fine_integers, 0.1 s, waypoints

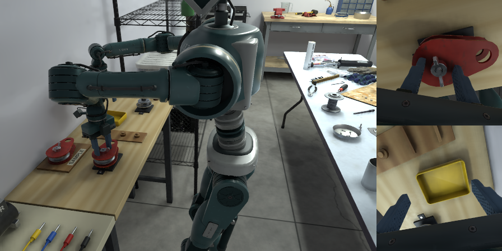R 562 -241 143, 0 0 -100, 99 -16 0, 100. L 437 61 74, -1 0 -100, -44 -90 0, 44. Base. Camera -27 864 669, 15 -86 -49, -98 -17 0
56203,-24146,14270,23859,20398,60,10015,43727,6097,7442,-30593,7097,117,4423,0,0,0

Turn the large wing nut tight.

56079,-24086,14281,23739,20491,57,10015,43641,6060,7507,-30589,7309,62,0,11,-2,6
